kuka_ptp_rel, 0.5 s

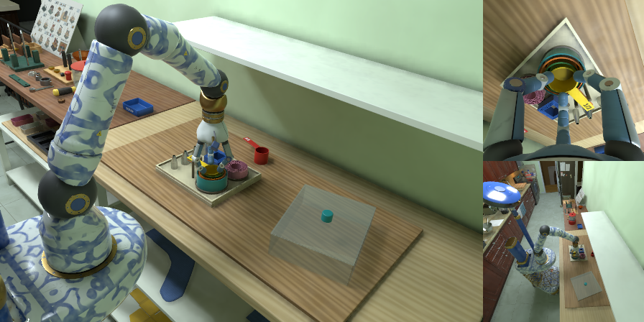R joints 8 20 12 109 -5 51 -104, 481 15 954, 0 0 -100, -35 94 0, 38, tips 0 -26 146, 23 13 147, -24 13 147. Torso joints 516. Base. Camera -216 -694 1585, 65 55 -52, 68 -73 6

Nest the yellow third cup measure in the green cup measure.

GRIP(63.6)
SET_thumb({thumb_x 0.0, thumb_y -22.6, thumb_z 3.6})
SET_index({index_x 22.9, index_y 13.6, index_z 4.7})
SET_middle({middle_x -22.0, middle_y 13.5, middle_z 4.7})
